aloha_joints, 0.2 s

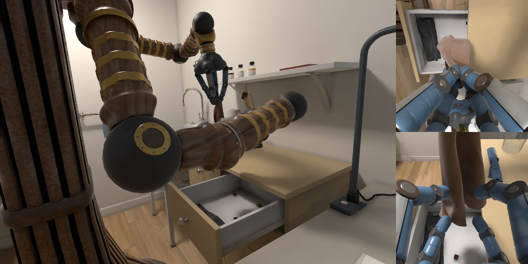R joints 103 36 -105 111 97 -84 58, 478 -186 323, 0 90 -44, 70 -31 -64, 60, tips 0 -40 179, 40 0 179, 0 40 179, -40 0 179. L joints 14 83 -90 122 -104 96 152, 476 -101 474, 14 0 -99, 70 70 10, 0, tips 0 8 182, 11 -3 184, 1 -12 184, -13 1 183. Torso joints 463. Base. Camera 0 -781 494, 48 86 -18, 86 -50 -7
[0.238, 1.455, -1.575, 2.131, -1.811, 1.671, 2.658, 0.00, 0.000, 0.008, 0.182, 0.011, -0.003, 0.184, 0.001, -0.012, 0.184, -0.013, 0.001, 0.183, 1.794, 0.624, -1.827, 1.943, 1.697, -1.460, 1.017, 0.31, 0.000, -0.040, 0.179, 0.040, 0.000, 0.179, 0.000, 0.040, 0.179, -0.040, 0.000, 0.179, 0.463, 0.000, 0.000, 0.000]

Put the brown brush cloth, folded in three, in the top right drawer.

[0.238, 1.455, -1.575, 2.131, -1.811, 1.671, 2.658, 0.00, 0.000, -0.011, 0.172, -0.017, 0.000, 0.169, 0.000, 0.015, 0.167, 0.013, 0.000, 0.166, 1.781, 0.659, -1.830, 1.940, 1.727, -1.435, 1.009, 0.31, 0.000, -0.039, 0.179, 0.040, 0.000, 0.179, 0.000, 0.040, 0.179, -0.041, 0.000, 0.179, 0.463, 0.000, 0.000, 0.000]
